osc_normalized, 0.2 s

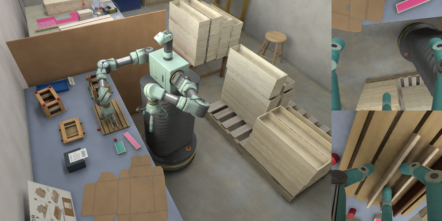R 525 -60 40, 0 0 -100, -98 18 0, 49, tips 0 -32 147, 28 16 146, -28 17 146. L 382 355 319, 0 0 -100, 24 -97 0, 142, tips 0 82 147, 71 -41 147, -71 -41 147. Base. Camera 911 1228 1444, -40 -57 -72, -82 58 0

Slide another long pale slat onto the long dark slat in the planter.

[0.000, 0.000, 0.000, 0.000, 0.000, 0.000, 0.57, 0.000, 0.080, 0.010, -0.061, -0.034, 0.002, 0.056, -0.034, 0.003, 0.000, 0.000, 0.000, 0.000, 0.000, 0.000, -1.00, 0.000, 0.000, 0.000, 0.000, 0.000, 0.000, 0.000, 0.000, 0.000, 0.000, 0.000, 0.000]
